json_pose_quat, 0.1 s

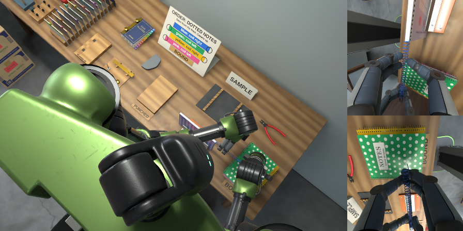R 380 -141 143, 0 0 -100, -100 2 0, 0, tips 0 -2 143, 12 0 145, -12 0 145. L 383 -17 166, -49 3 -87, 87 -1 -49, 7, tips 0 12 144, 12 -13 146, -12 -13 146. Base. Camera 33 -53 1336, 26 23 -94, 65 -76 -1
{"right": {"position": [0.380, -0.141, 0.143], "rotation": [0.001, -0.699, 0.715, -0.001], "gripper": 0.000, "thumb": [0.000, -0.002, 0.143], "index": [0.012, 0.000, 0.145], "middle": [-0.012, 0.000, 0.145]}, "left": {"position": [0.383, -0.017, 0.166], "rotation": [0.189, -0.689, -0.679, 0.169], "gripper": 0.007, "thumb": [0.000, 0.012, 0.144], "index": [0.012, -0.013, 0.146], "middle": [-0.012, -0.013, 0.146]}, "base": [0.000, 0.000, 0.000]}

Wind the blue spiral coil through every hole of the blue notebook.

{"right": {"thumb": [0.000, 0.015, 0.133], "index": [0.012, -0.015, 0.137], "middle": [-0.012, -0.015, 0.137]}, "left": {"position": [0.384, -0.017, 0.166], "rotation": [0.321, -0.642, -0.629, 0.300], "gripper": 0.000, "thumb": [0.000, 0.004, 0.141], "index": [0.012, -0.005, 0.143], "middle": [-0.012, -0.004, 0.143]}}
